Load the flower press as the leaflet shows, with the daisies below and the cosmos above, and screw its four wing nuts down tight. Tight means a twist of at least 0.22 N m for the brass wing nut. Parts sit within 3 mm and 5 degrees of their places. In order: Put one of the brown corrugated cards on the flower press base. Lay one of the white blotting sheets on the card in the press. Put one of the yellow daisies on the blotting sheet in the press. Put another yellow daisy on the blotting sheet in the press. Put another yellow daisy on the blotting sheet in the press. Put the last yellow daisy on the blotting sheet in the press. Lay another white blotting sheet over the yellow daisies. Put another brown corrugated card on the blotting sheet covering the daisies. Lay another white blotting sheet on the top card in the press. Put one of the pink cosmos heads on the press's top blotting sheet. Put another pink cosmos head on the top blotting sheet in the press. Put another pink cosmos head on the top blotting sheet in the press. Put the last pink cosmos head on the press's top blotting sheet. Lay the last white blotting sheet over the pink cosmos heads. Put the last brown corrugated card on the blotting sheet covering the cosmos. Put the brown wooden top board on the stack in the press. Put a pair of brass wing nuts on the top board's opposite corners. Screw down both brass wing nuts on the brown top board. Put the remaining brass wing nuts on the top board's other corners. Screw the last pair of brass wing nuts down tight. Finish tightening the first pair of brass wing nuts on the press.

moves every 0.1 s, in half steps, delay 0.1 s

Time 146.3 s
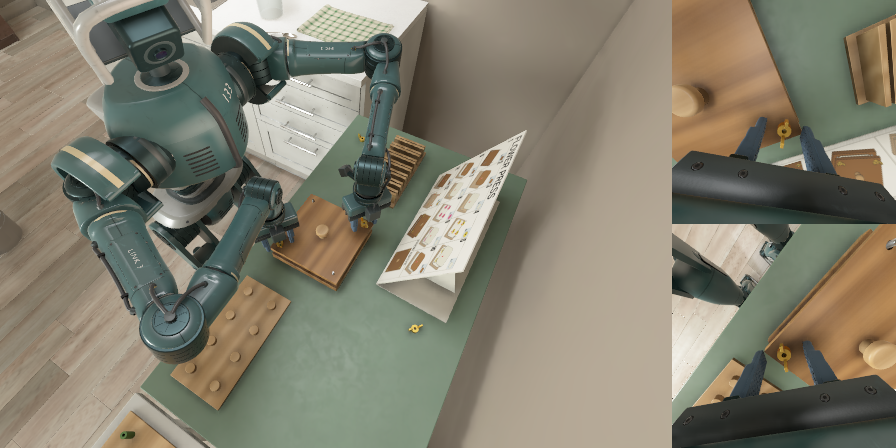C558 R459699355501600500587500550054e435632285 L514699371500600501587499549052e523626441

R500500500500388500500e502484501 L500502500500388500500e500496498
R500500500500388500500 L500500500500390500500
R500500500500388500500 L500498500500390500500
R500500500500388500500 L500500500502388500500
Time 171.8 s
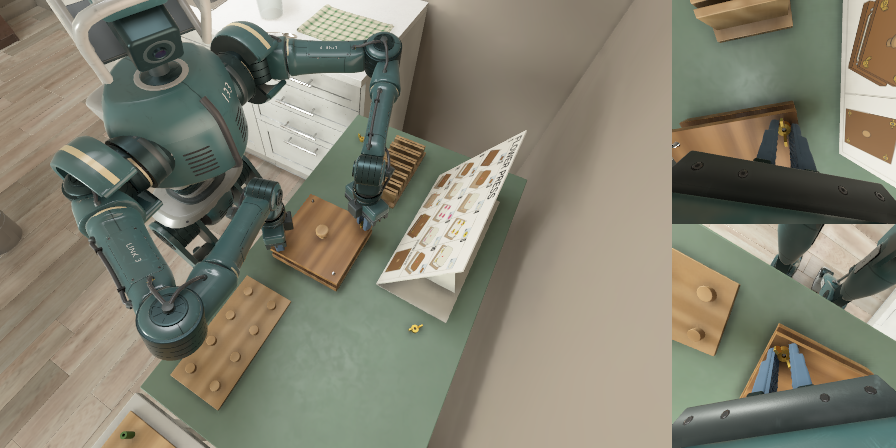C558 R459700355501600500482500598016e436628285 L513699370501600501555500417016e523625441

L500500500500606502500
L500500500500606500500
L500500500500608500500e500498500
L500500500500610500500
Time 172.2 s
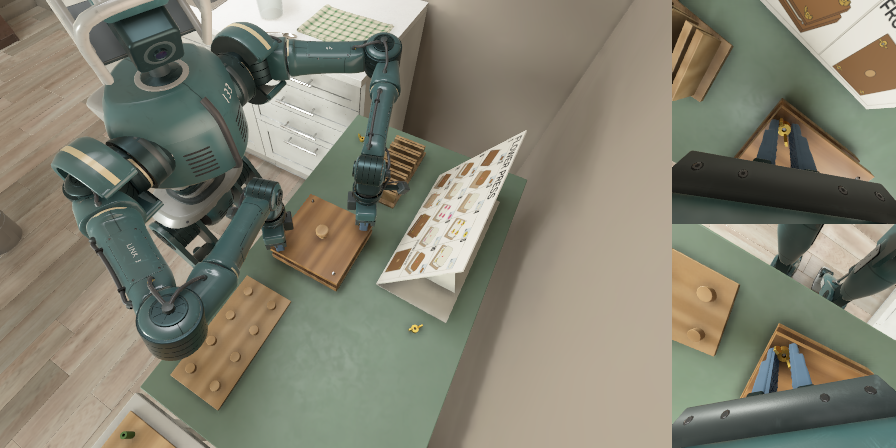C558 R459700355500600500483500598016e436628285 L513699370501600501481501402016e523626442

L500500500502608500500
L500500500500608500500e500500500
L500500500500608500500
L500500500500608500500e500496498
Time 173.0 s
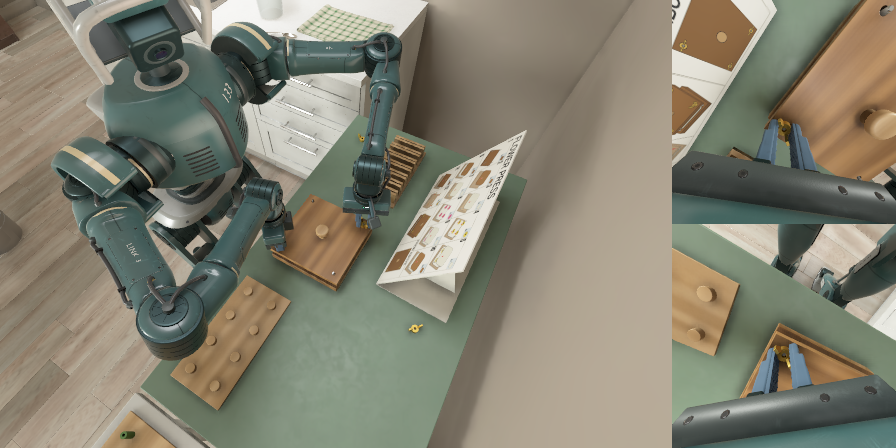C558 R459700355500600500482500598016e436628285 L514699371500600501401500516017e523626442

hold
hold
L500500500500544500500e500492498
L500500500500586500500
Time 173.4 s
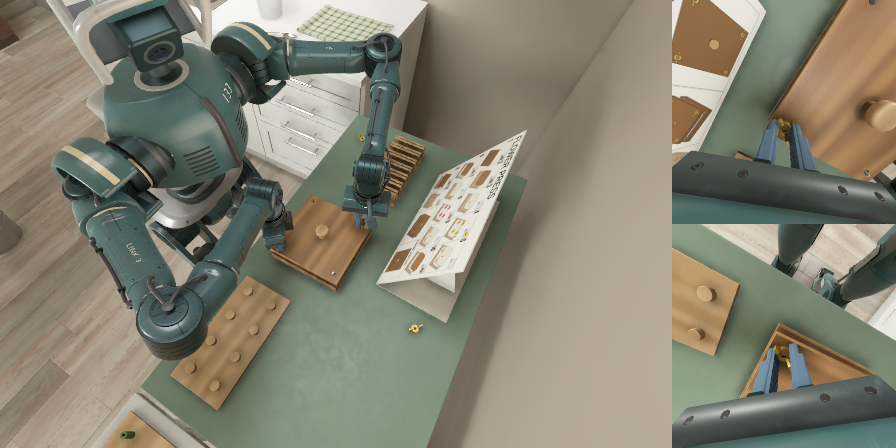C558 R459700355500600500482500598016e436628285 L514699371500600501403500524017e523626442

L500500500500602500500
L500500500500602500500
L500500500500602500500e500496498
L500500500500596500500
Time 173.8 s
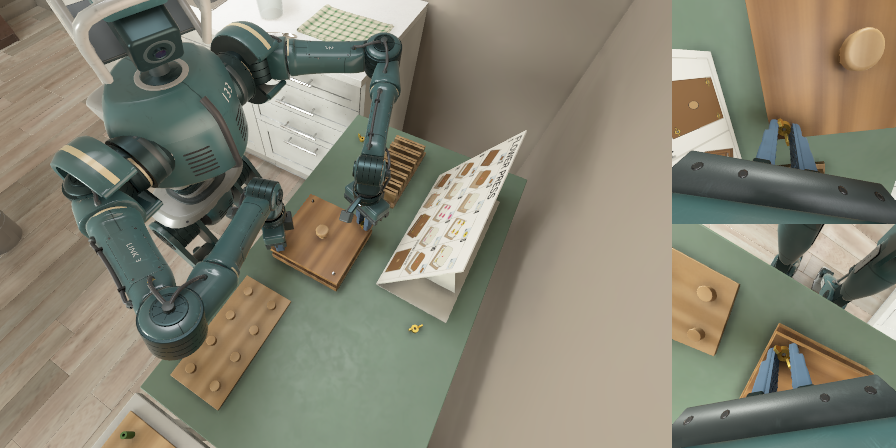C558 R459700355500600500482500598016e436628285 L514699370500600501444500583017e523626442

L500500500502562500500
hold
L500500500500506500500
hold
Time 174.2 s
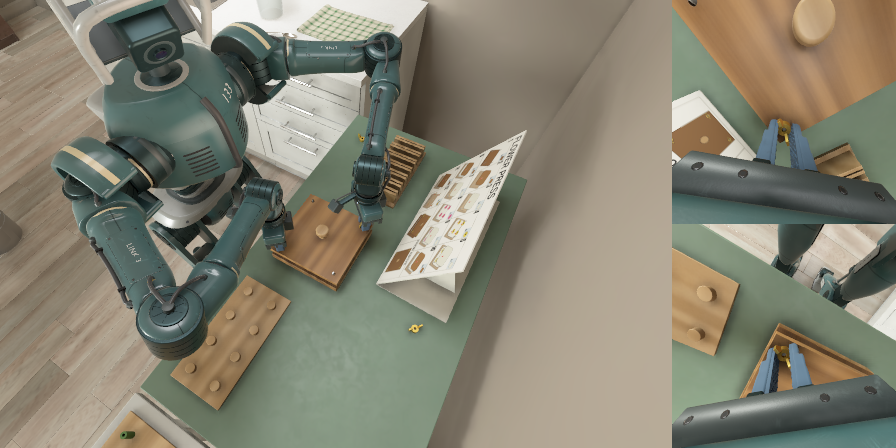C558 R459700355500600500482500598016e436628285 L514699370501600501477499597017e523625441

hold
L500500500500540502500
L500500500500570502500
L500500500500552500500
hold
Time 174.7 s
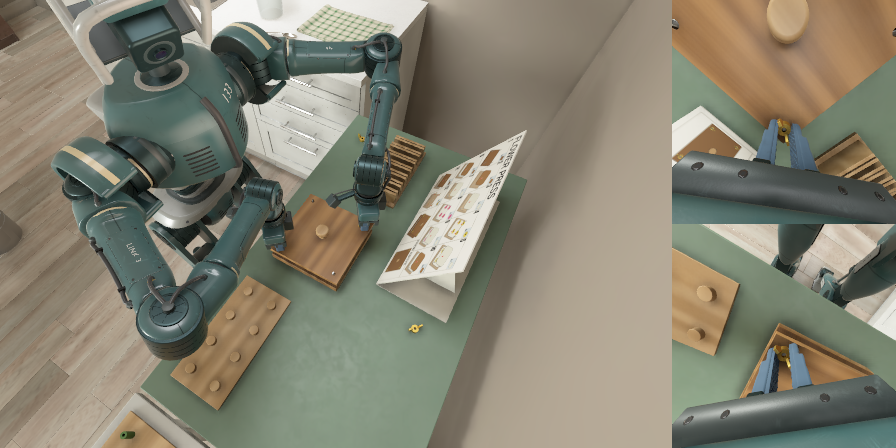C558 R459700355501600500482500598016e436628285 L514699370500600501502499600017e523626442

hold
hold
L500500500500538500500e500492498
L500500500500568500500
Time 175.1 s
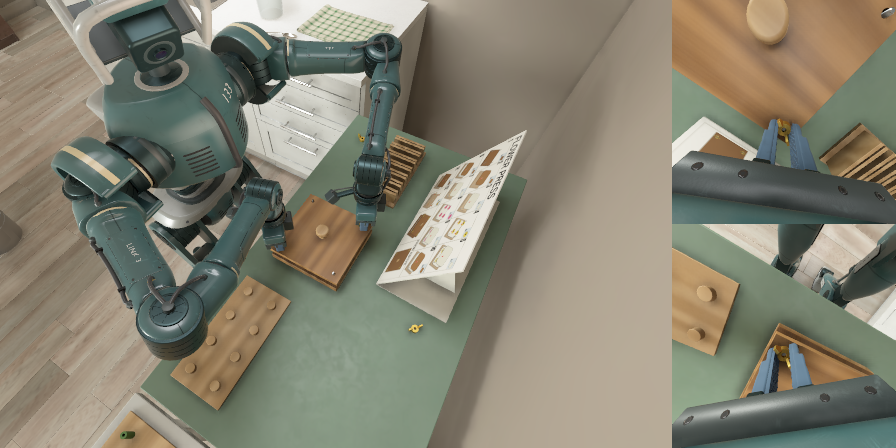C558 R459700355501600500482500598016e436628285 L514699370500600501509499600017e523626442

L498500500500556500500
L496500501
L494500501502510501500
hold
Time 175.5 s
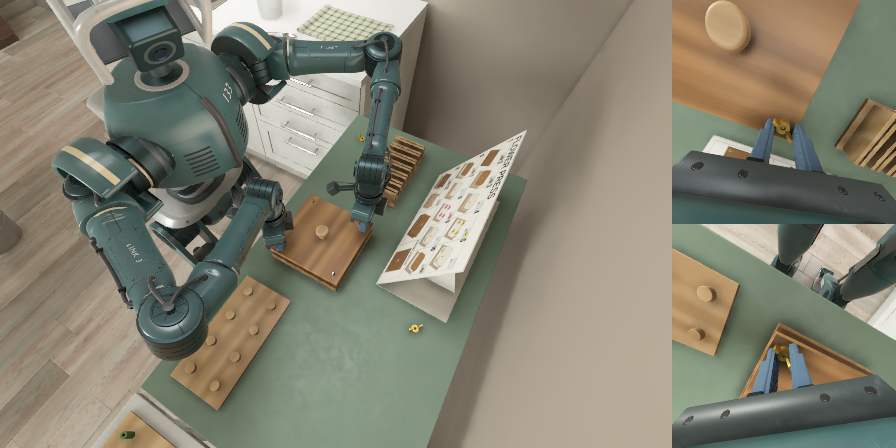C558 R459700355500600500483500598016e436628285 L514699370501600501539499592026e523625442

hold
R500504500
R500498500500500500538 L494500501500504502528
hold
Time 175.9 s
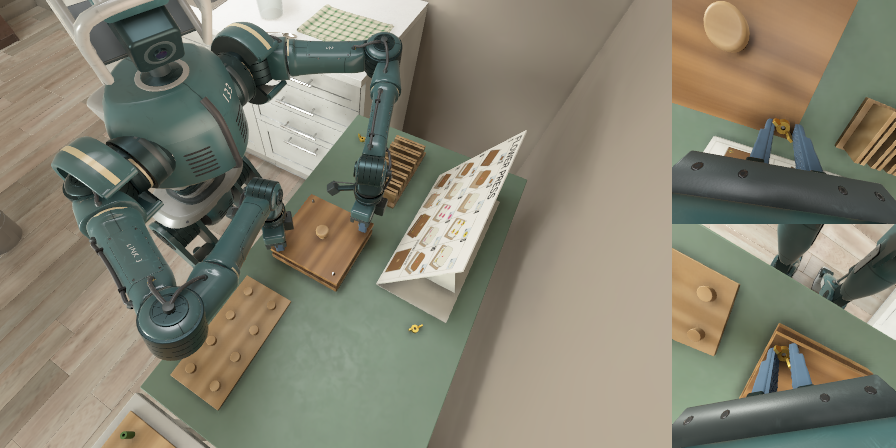C558 R459700355500600500483500598016e436628285 L514699370501600501540499592027e523625441

R498498500
hold
L500500500
hold
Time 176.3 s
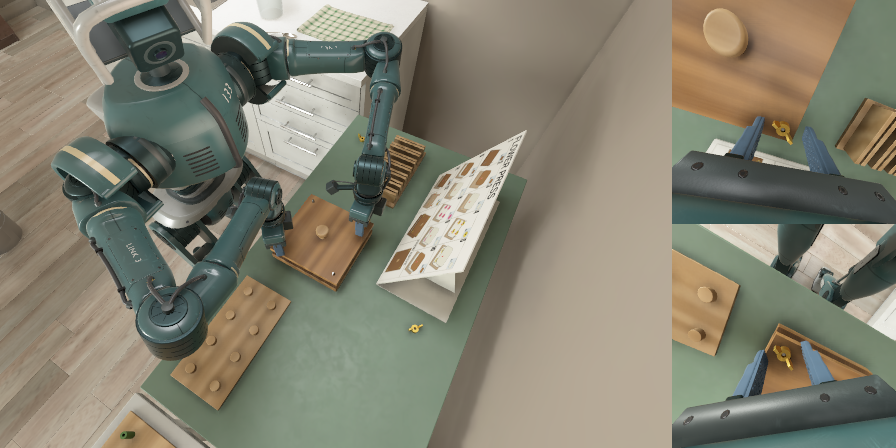C558 R458699355500600500483500598052e436628285 L514699371500600501541499591054e523625442

R500494500 L500496500
R500472500 L500474500
R500450500 L500452500
R500442500 L500446500
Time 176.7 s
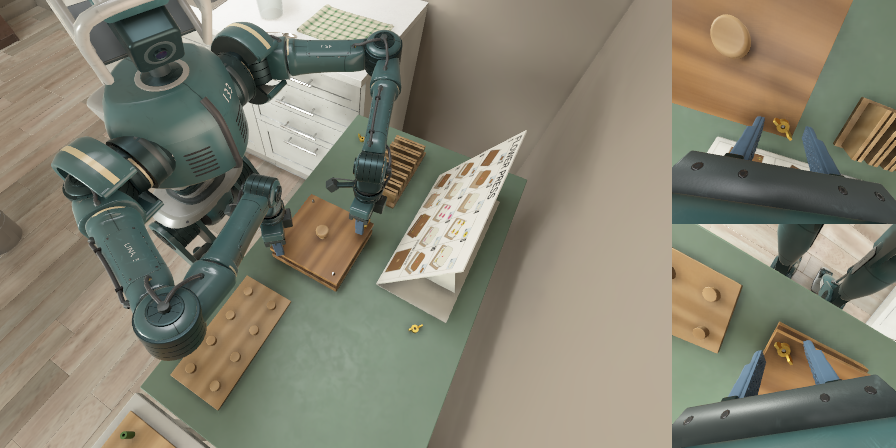C558 R459695355501600500483500598054e436626285 L514695370500600501541499591054e523624442

R498450500 L500454500
R500472500e495474497 L500474500
Re500488502
R500500500 L500500500
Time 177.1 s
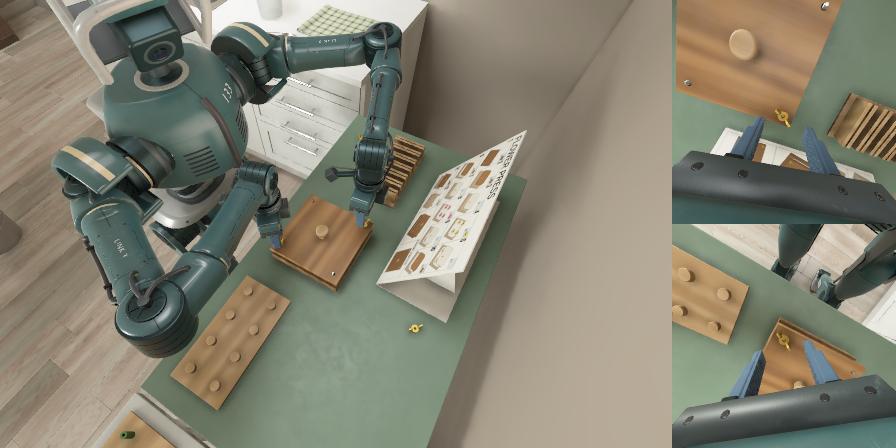C558 R459687355501600500483500598054e435620285 L513687371500600501541499591054e523620443

hold
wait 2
R502502500
hold
R500502500
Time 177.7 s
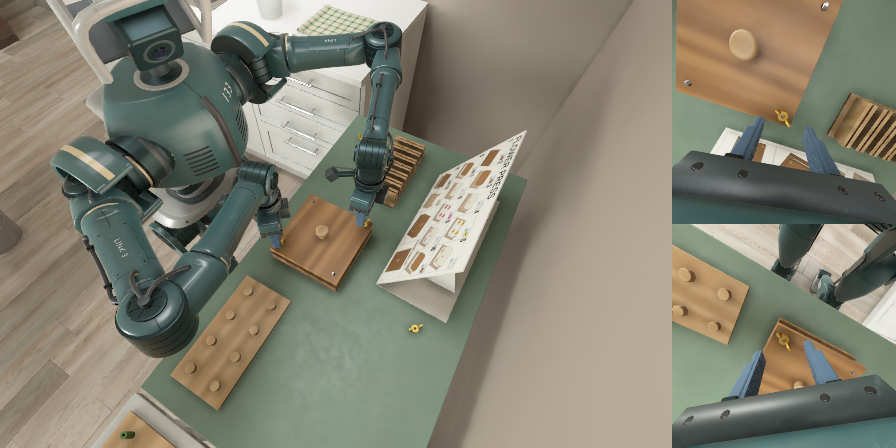C558 R459687355500600500483500598054e435620285 L514687371500600501541499591054e523620443

hold
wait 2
B499499504
B497496515
B495491531
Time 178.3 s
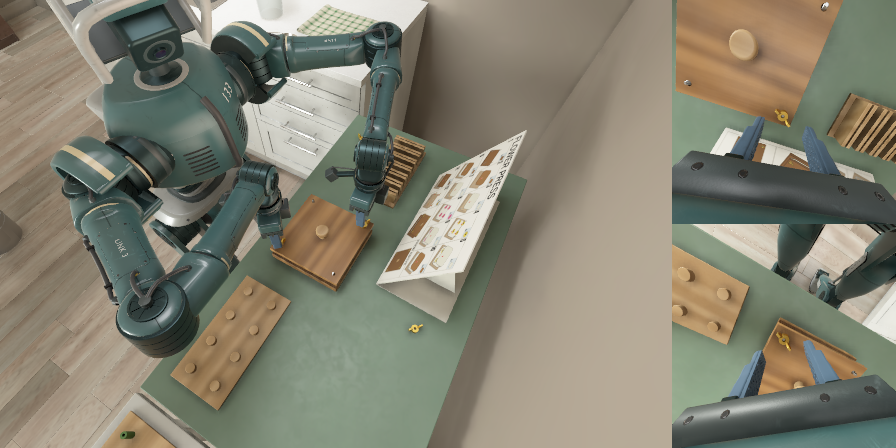C558 R459687355500600500482500598054e435620285 L514687371500600501541499591054e523620443

B494486547
B492482559
B491479566
B491478569
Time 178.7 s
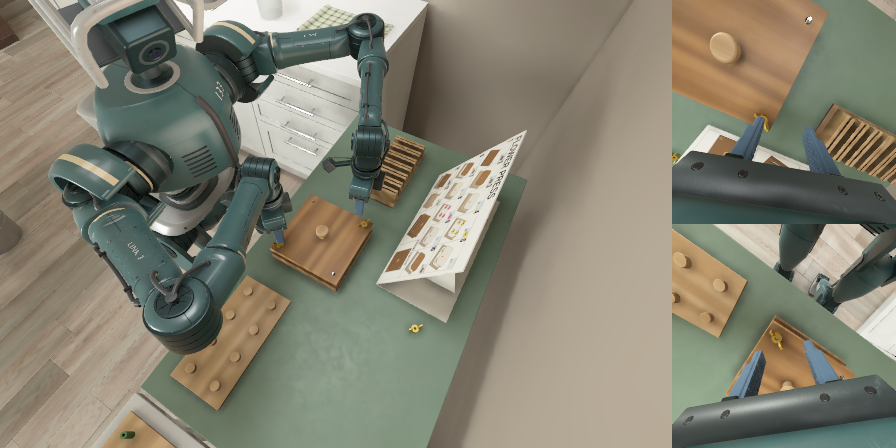C558 R459687359500600500470500595054e445620286 L512687381500600501529499596054e511620455

B491479568
B492482562
B493485551
B495488538
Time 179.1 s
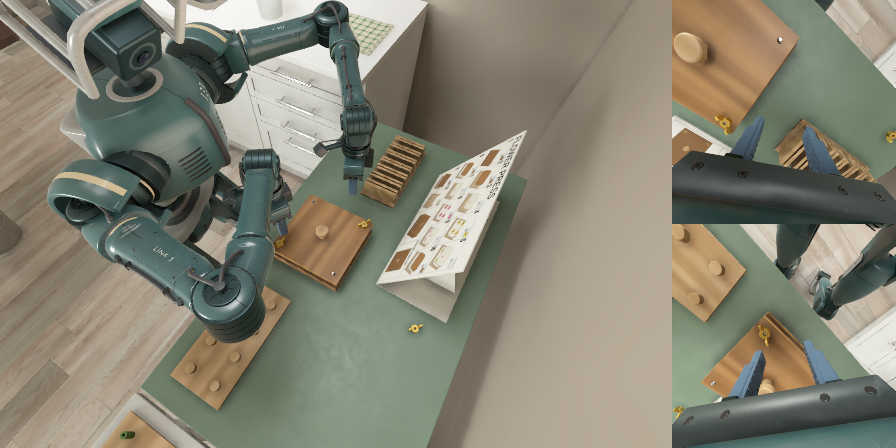C558 R459687364500600500451500587054e460620290 L506687397500600501509499600054e491620469

B497493523
hold
hold
hold
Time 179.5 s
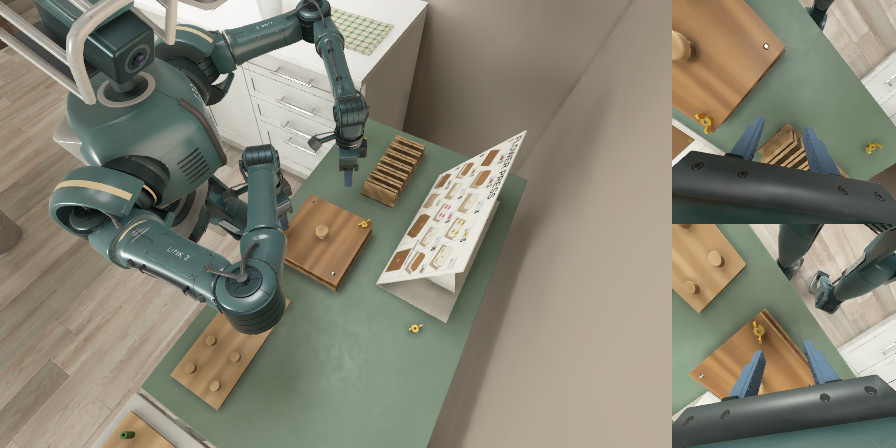C558 R459687366500600500444500583054e465620292 L503687403500600501501499600054e482620473

hold
hold
hold
R521500478 L508500531
R546500455500506500496 L515500566500494500496
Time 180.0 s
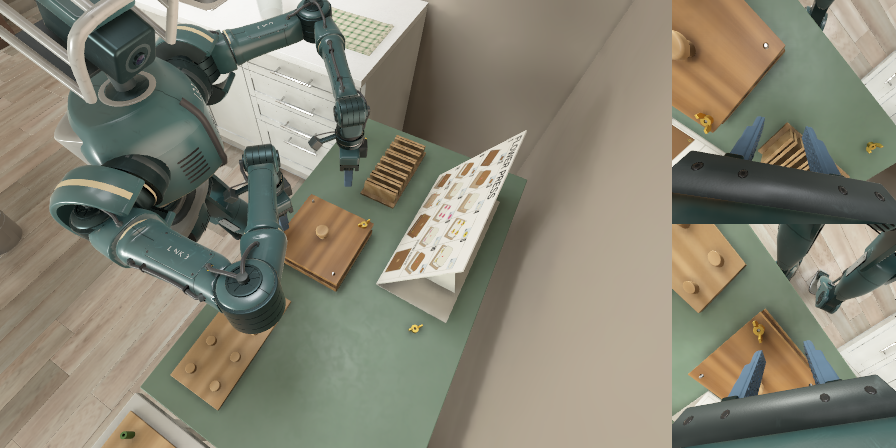C558 R459687366500600500445500583054e465620292 L503687403500600501501499600054e483620473

R563500439500532500500 L521500592500458500500
R571500430500560500497 L524500603500420500497e456498571
R576500425500574500500 L525500607500402500500e452500570
R576500425500576500500 L525500607502400500497e450504564
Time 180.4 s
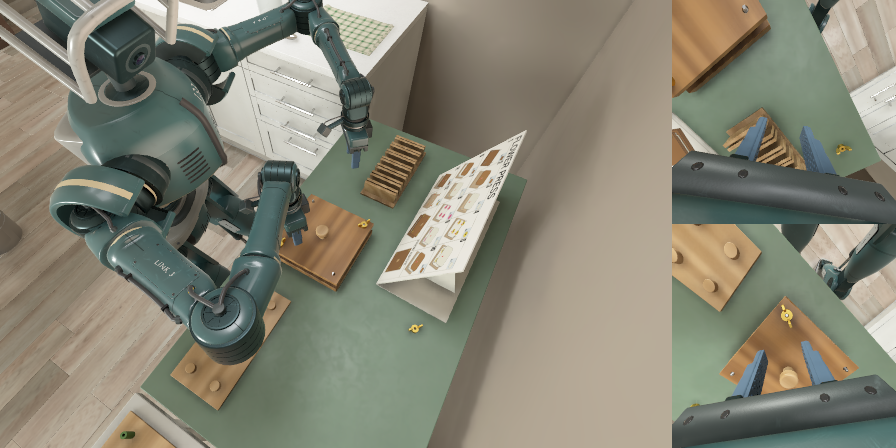C558 R471687354500600500465500594048e458621281 L507687420500600501471499596047e476621486

R574500425500576500500 L524502610502400500500e450502556
R576500425498576500496 L526502609500400500497e449504552
R576498427498576500500 L525506607500402500500e455506542
R576500427500576500500 L524518601502402501500
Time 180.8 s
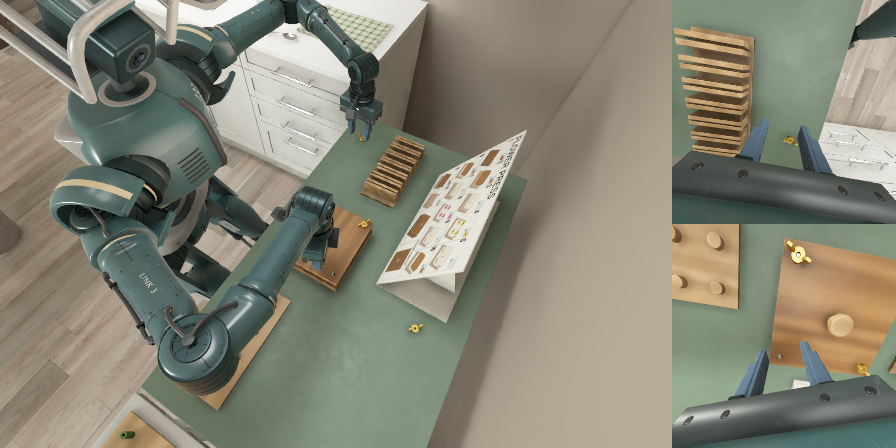C558 R487687337500600500522500598044e450621273 L513688444500600501413499550041e465622500

R576500425500574498500 L518548578502400501500
R578500426498574499497 L511576553500404500500
R579500430498576500500 L505580528500422500500
R582500434500576500500 L502564508502444500500
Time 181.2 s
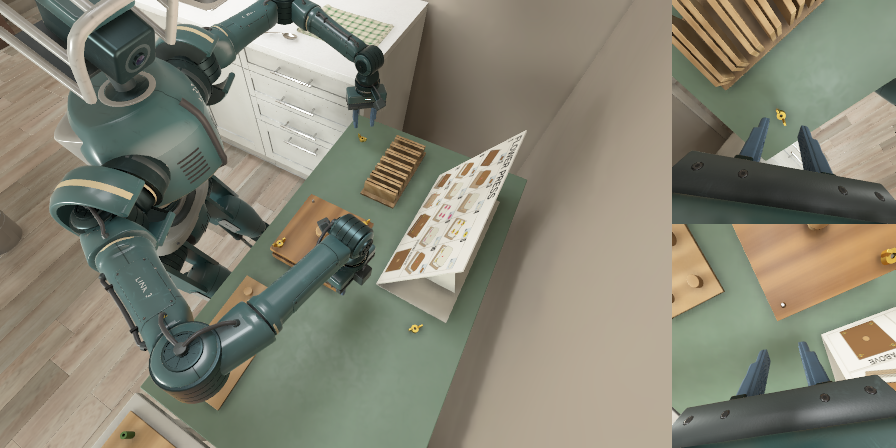C558 R504687320500600500571501570041e448623271 L516697461499600501402499479041e459626505

R585500435500574498500e525496525 L501536498502470500500e509504496
R588502439498574499500 L500512498
R590510448498576499500 L500500500500498498500
R587528461500576498500
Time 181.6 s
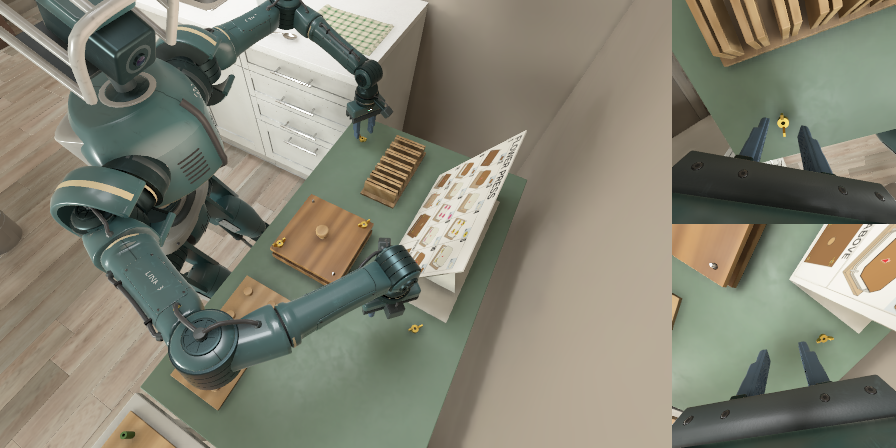C558 R522687305499600499598501520041e454623276 L517706462499600501412500453041e460628504

R576556481500574498500
R558578500500572498500
R538576511498560499500
R522558513498542499500
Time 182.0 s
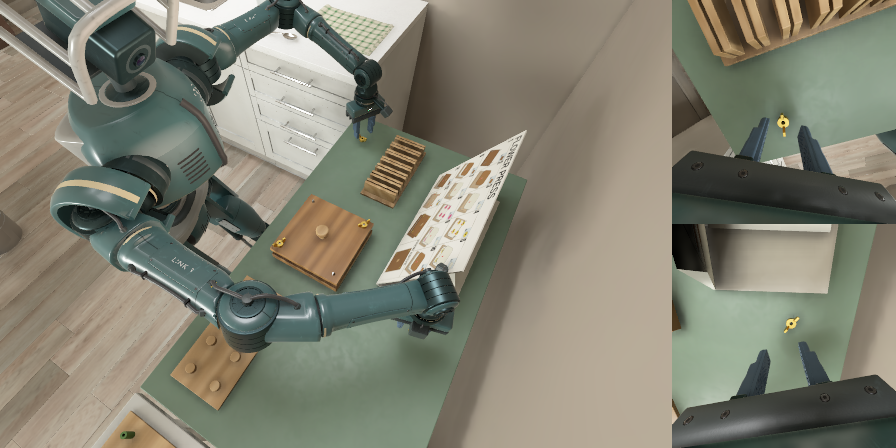C558 R537698300499600500593501464041e464630290 L517706462499600501412500453041e460628504

R511532510500522498500
R503512505
hold
hold
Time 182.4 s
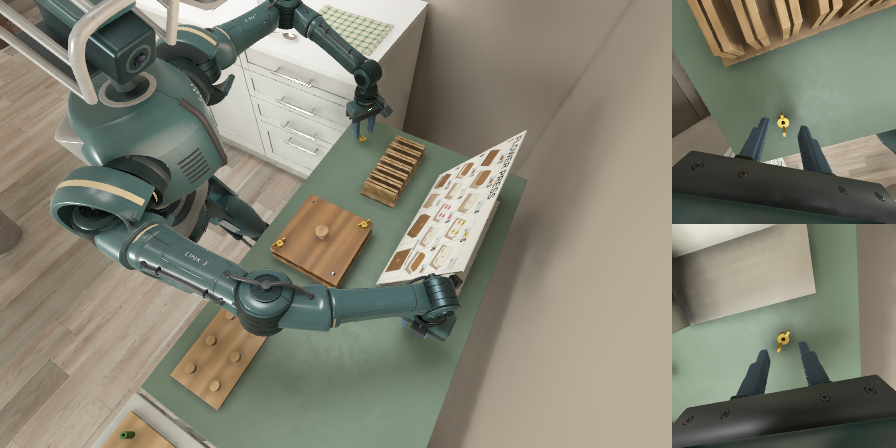C558 R540706301500600499584500446041e467635295 L517706462499600501412500453041e460628504

R503522505498498500500 L499522504
R506544509 L498544507
R506544509498498500500 L497544505
R503528503500498500500 L499528502
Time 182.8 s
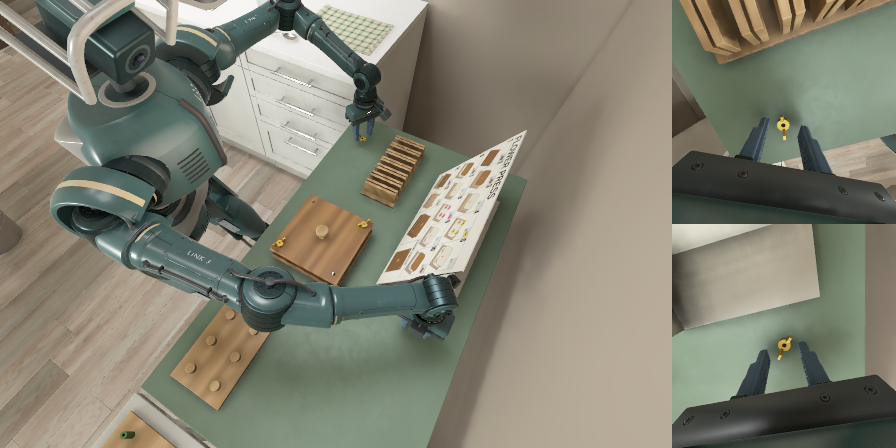C558 R541711302499600498585500447041e468638298 L516711463499600501412500453041e460630504

R500512502 L498512500
R500504500
hold
R500502500500500500470 L500502500500500502470
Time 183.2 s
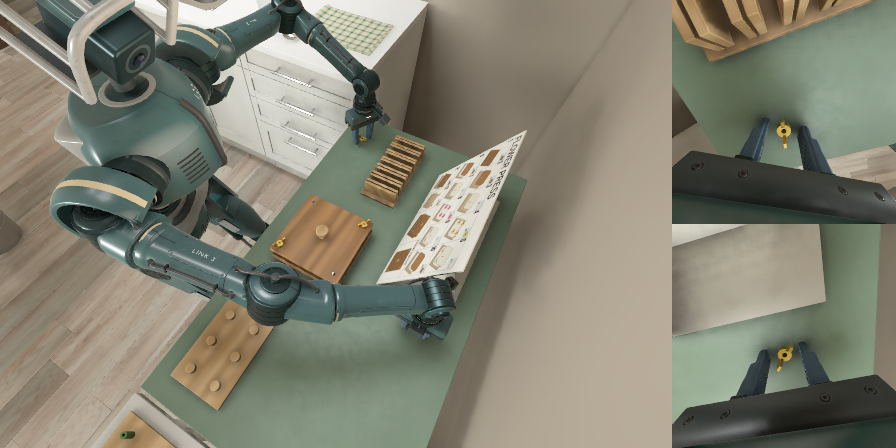C558 R541714303499600498585500447041e469640301 L516714463499600501412500453041e461631503

hold
hold
hold
hold
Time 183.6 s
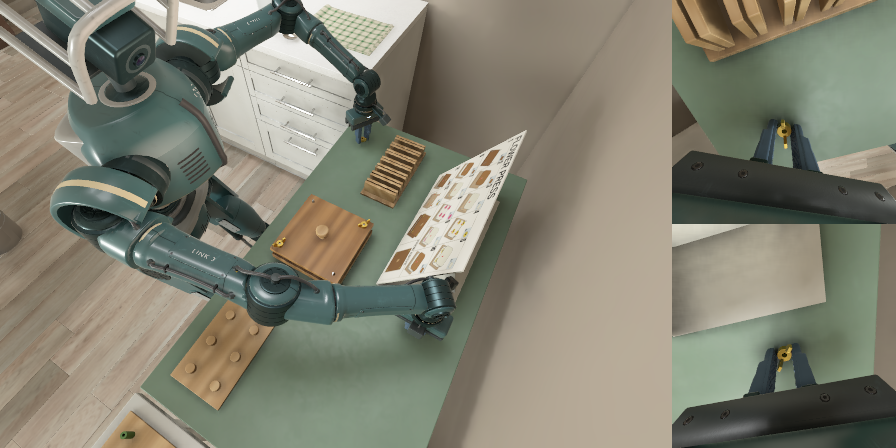C558 R541714303500600499585500447018e469640300 L516714463499600501412500453017e461631503

hold
hold
R500502500500500500493 L498502500500500500494
R500502500500500500504
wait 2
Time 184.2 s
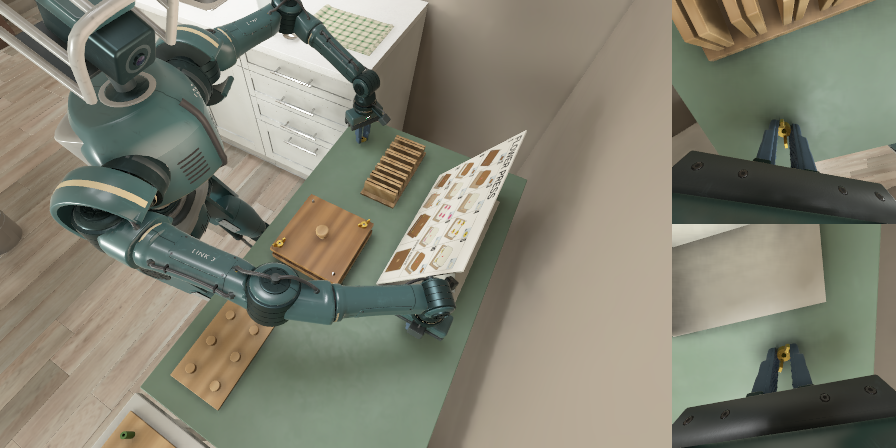C558 R541714303500600498585500447017e469640300 L516714463499600501412500453016e461631503

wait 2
R494480493 L500474500
R489456488500492500500 L500444500500496500500
R486442487502456500500 L501416498500472498500
R485442489502418500500 L497408495500444498500e486470510
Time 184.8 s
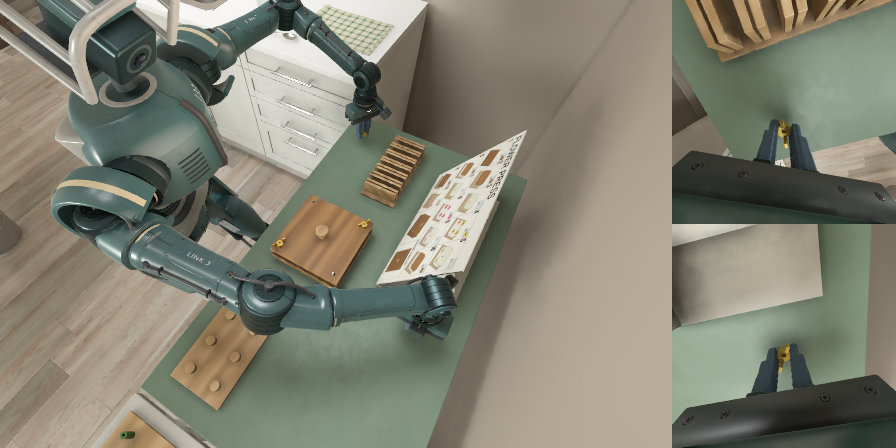C558 R539708302500600498588499453017e467637296 L516706463499600501413500450016e459629504

R484444487500400500500 L487418474500432500500e493468504
R482444488500396500500 L474438447500432500500
R476448494500396500500 L463466427500432500500
R469452502502396500500 L456488416498430500500
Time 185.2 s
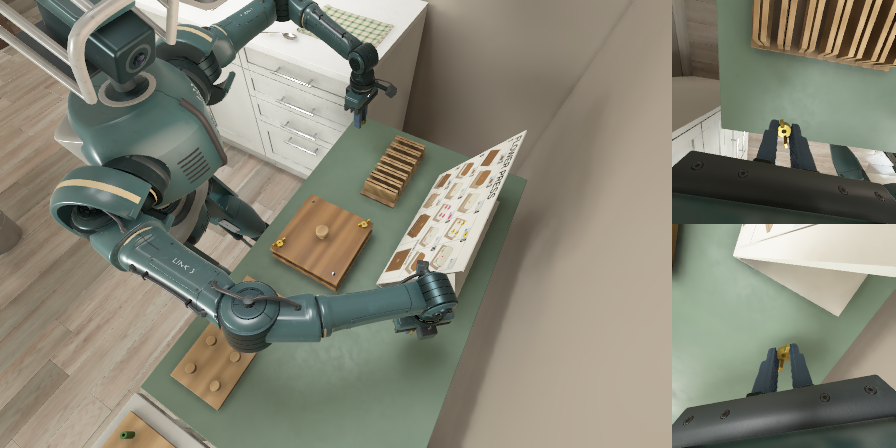C558 R536696299500600499597500525017e463630288 L512691455501600501448502415016e458623505

R460466512500396500500 L455500410498430500500
R452480521500396500500 L454502409499430502500e539490465
R449492525500396500500 L455500410499430502500
R447496528500396500500 L455500410500430500500
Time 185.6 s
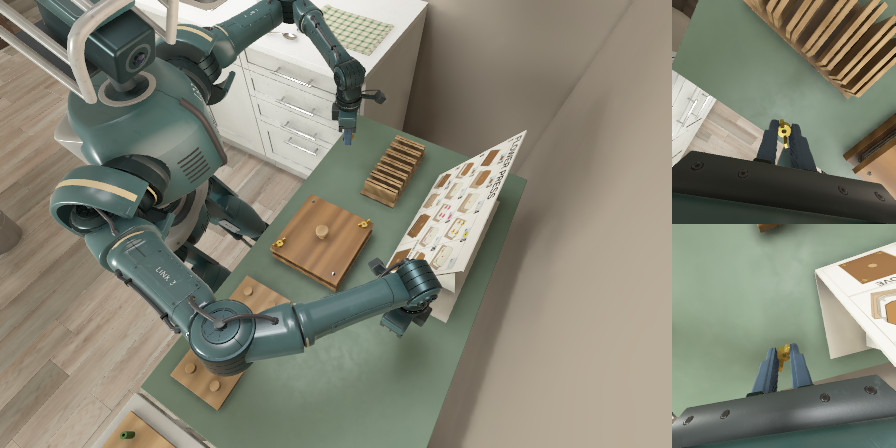C558 R527690302500600499551500586017e457626279 L502690436500600501497501400016e464622500

R445500526500396500500 L453500411500430500500
R446500522500396500500e473490474 L453500411498430500500
R444500516500396502500 L455500410498430500500e545490435
R441500513500396502500 L455500412498430500500
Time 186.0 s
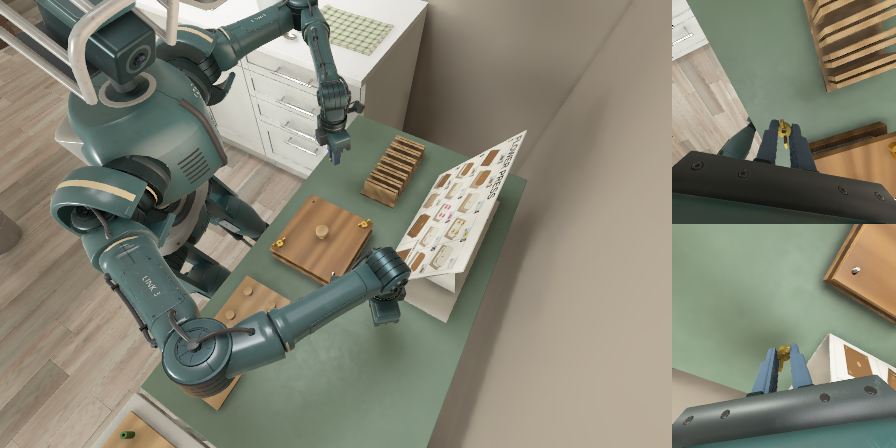C558 R515690308501600499475501597017e450625273 L492690417500600501547501412016e474621489

R440500507500396500500 L455500410498430500500
R441502503500396500500 L456506416500432500500
R442500498500396500500 L471520441500444500500
R441500494498396500500 L484532471498458500500
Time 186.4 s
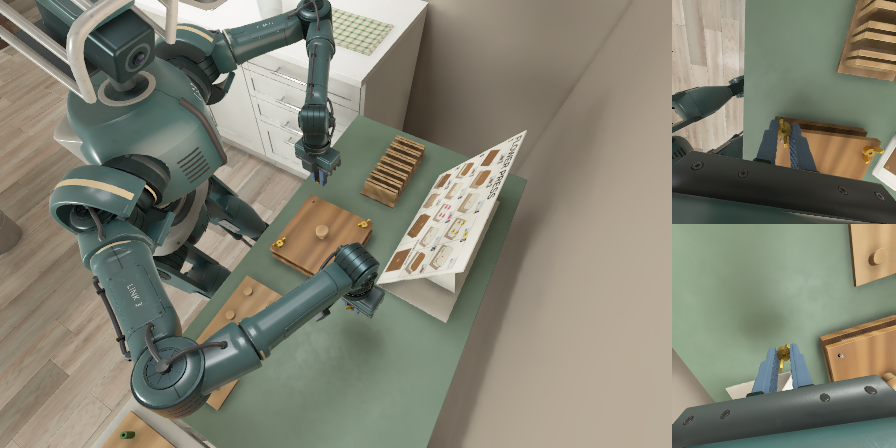C558 R502690309501600500414501551017e443624267 L483691399500600502584501445016e483620473

R441500496498396500500 L494524491498478500500
R442500500500396502500 L500508498
R452502514500396502500
R465500534500396500500e498496499 L500500500
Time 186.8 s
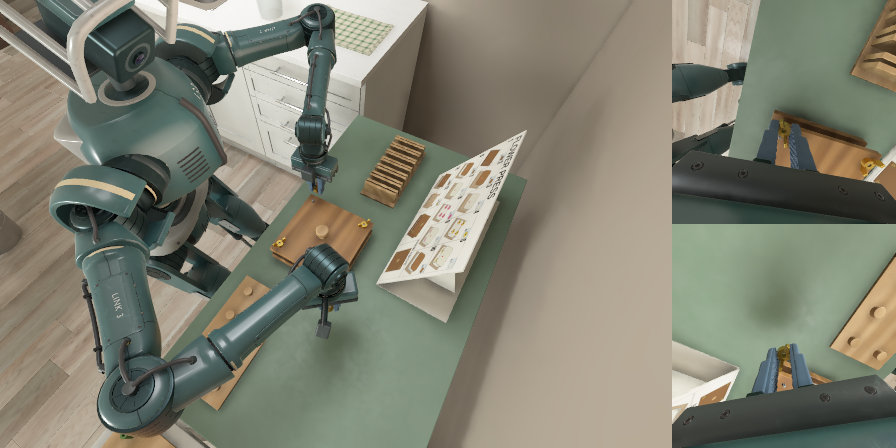C558 R490690309500600500403500476017e434625261 L482695396500600501591500458016e485623469

R488500549498396500500e527492516
R508500556498396500500e544494526
R518502555500398502500e547498529
R524500554502398500500e548498533 Le500492498
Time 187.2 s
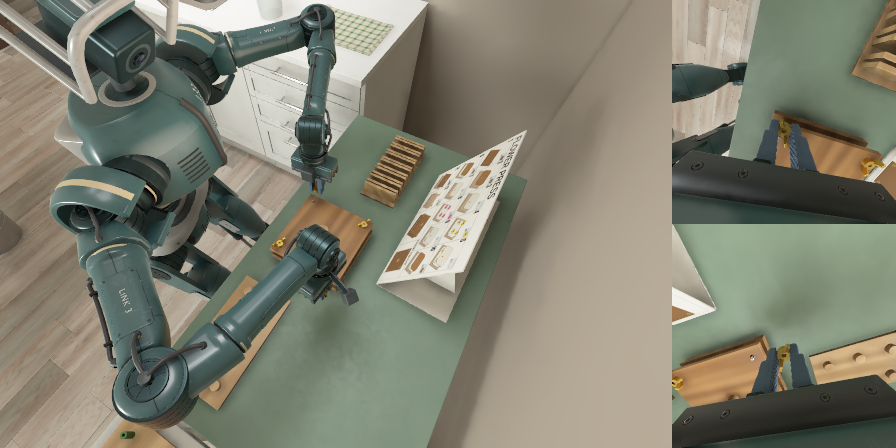C558 R488690320500600499448499414017e438624264 L482695396500600501590500457016e485623469

R526500553500396500500e549496537
R526500555500396500500
R526502553500396500500
R525506549502400500500
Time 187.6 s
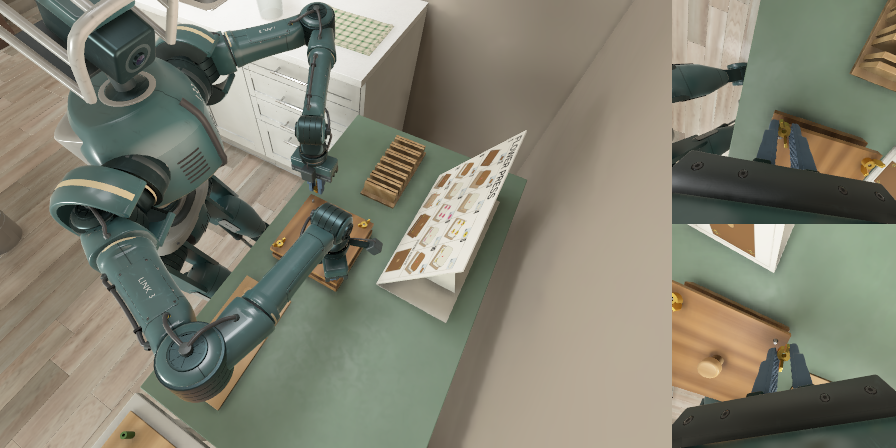C558 R494690332500600499523500403017e449624271 L482695396500600501590500457016e485622468

R518520537501418498500
R510530524500440498500
R505524511500468500500
R503508503500490500500
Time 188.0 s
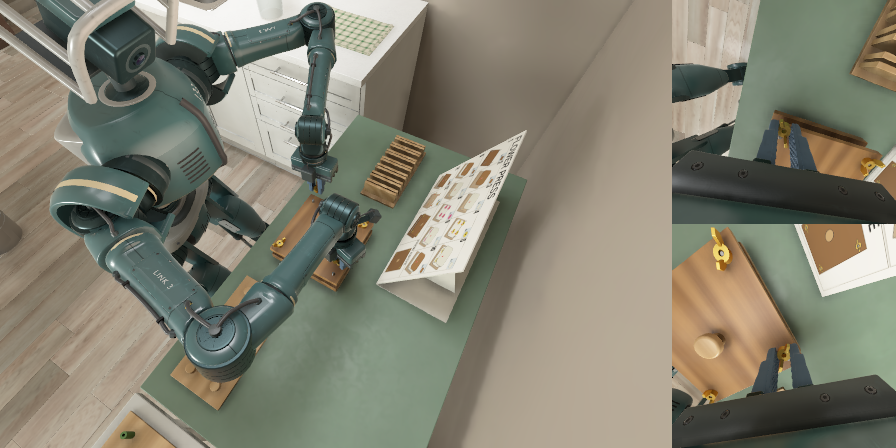C558 R497694339500600500571500429017e455627278 L482695396500600501590500457016e485622468

hold
hold
R500500498500500500500
R497500497 L499500496
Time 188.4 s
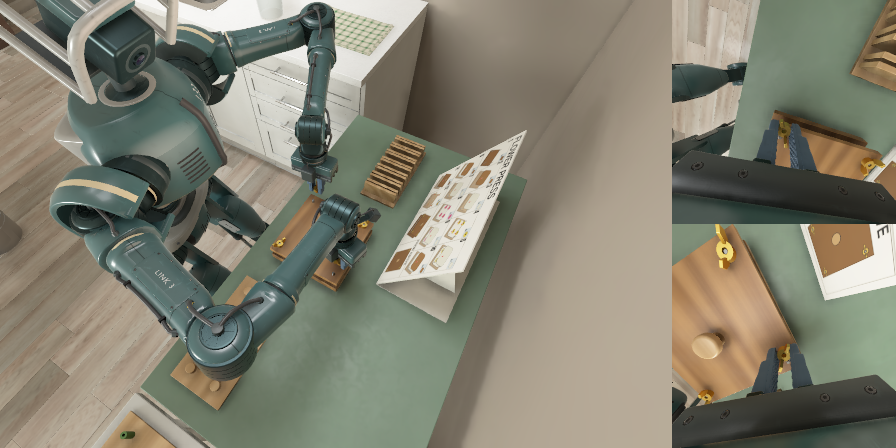C558 R498695339500600500572500430017e456627278 L482695396500600501590500457016e485622468

R486502485 L491502480
R474506471 L483506465
R477512473 L486512470
R486516485 L492516485
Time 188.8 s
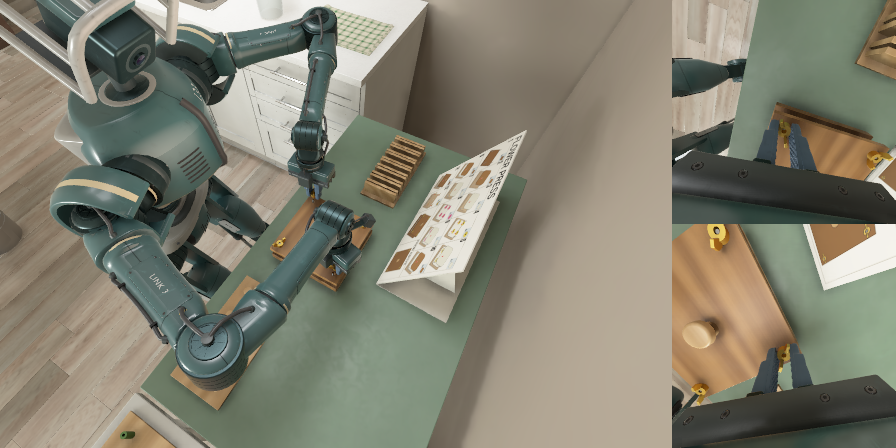C558 R494696335500600500572499430017e453627275 L479696392500600501590500457016e486622464

R495516497 L497518497
R500516500 L500516498
hold
R500504500
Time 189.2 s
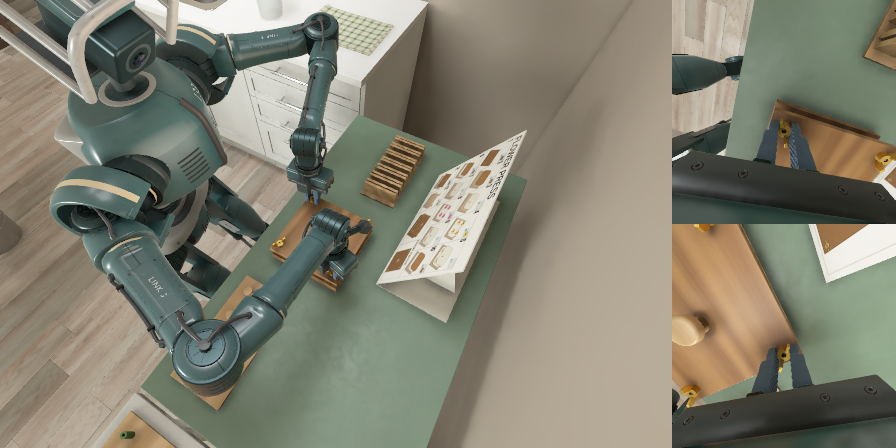C558 R493699334500600500572500430017e451629273 L479699391500600501590500457016e487624462

hold
R500500500
R500500500500508500500 L500504500500508500500
R500500500500546500500e500496498 L500504500500546500500
R500500500500588500500 L500504500500588500500
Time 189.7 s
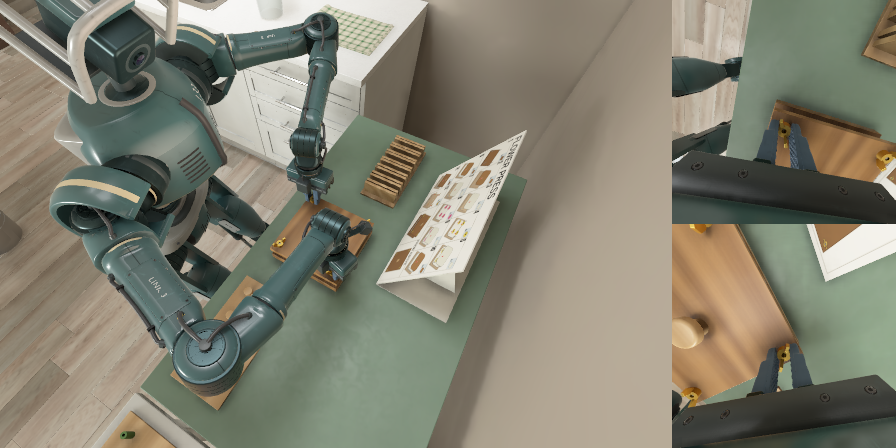C558 R493699334500600500567500426016e451629273 L479699391500600501588500452016e487624462

R500500500500608500500 L500504500500608500500e500492494
R500500500500610500500 L500504500500612500500
R500500500500610500500 L500504500500614500500
R500500500500612500500 L500504500500614500500
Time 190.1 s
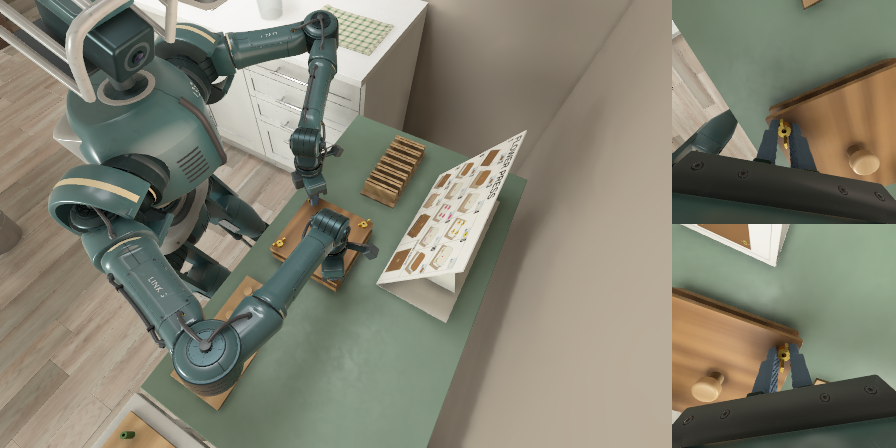C558 R493699334500600499495499400016e451629273 L479699391500600501528500404016e487623462

R500500500500612500500e498498500 L500504500500612500500e500496498
R500500500500612500500 L500504500500612500500
R500500500500612500500 L500504500500614500500
R500500498500612500500 L500504500500614500500e500496494
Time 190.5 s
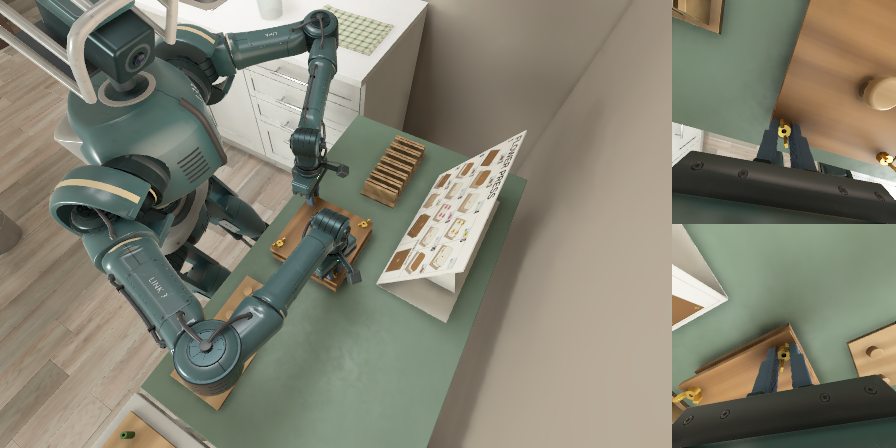C558 R493699334500600499422500437016e451630274 L479699391500600501448501415016e487623461

R500500498500612500500 L500504500500614500500
R500500498500612500500 L500504498500614500500
R500500498500612500500 L500504498500612500500
R500500498500612500500 L500502498500614500500e500494494
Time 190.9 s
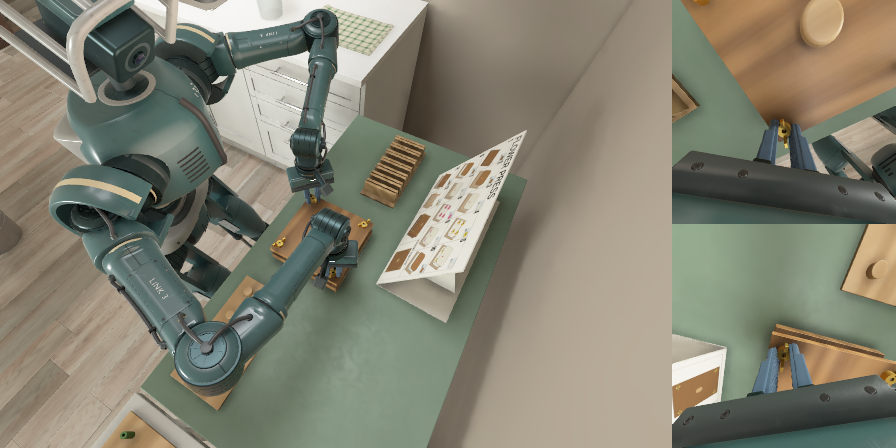C558 R493699334500600499401500515016e451631273 L479699391500600501402500482016e487622461

R500500498500612500500e500500500 L500502498500614500500
R500500498500612500500 L498502499500614500500
R500500498500612500500 L498502499498614500500
R500500498500612500500 L498502499498614500500e500496498
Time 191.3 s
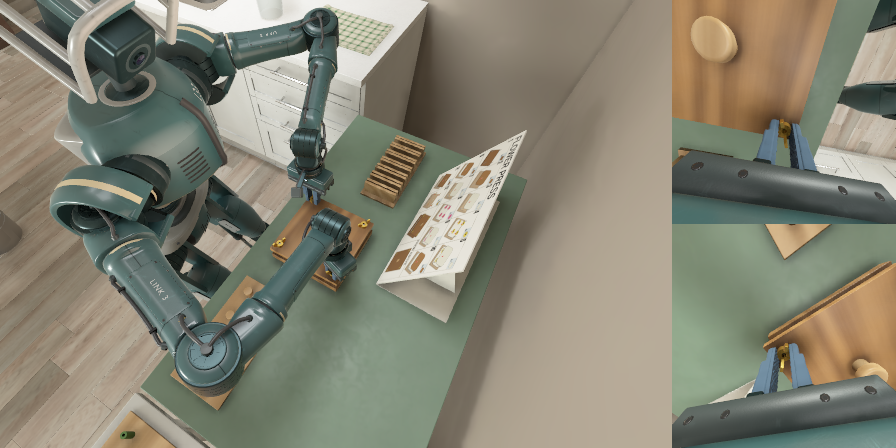C558 R493699334500600499445500584016e451632273 L479699391500600501421499561016e487621461

R498500499500612500500 L498502499500612500500
R498500499500612500500 L498502499500612500500
R498500499500612500500e500498500 L498502499500612500500
R498500499500612502500 L498502499500614500500e500494500
